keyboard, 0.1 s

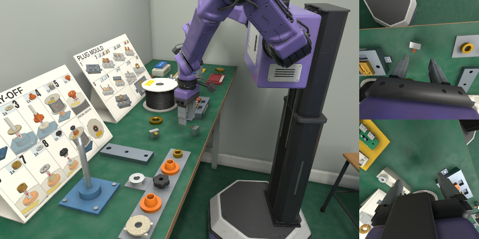R 52 457 1286, 0 100 -1, 70 -1 -72, 94. L 24 482 900, 0 100 1, -52 0 -85, 52. Base. Camera 553, 0 48 88, 100 1 0

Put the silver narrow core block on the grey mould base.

R> r1 w8 e1 L> d4 f6 s1
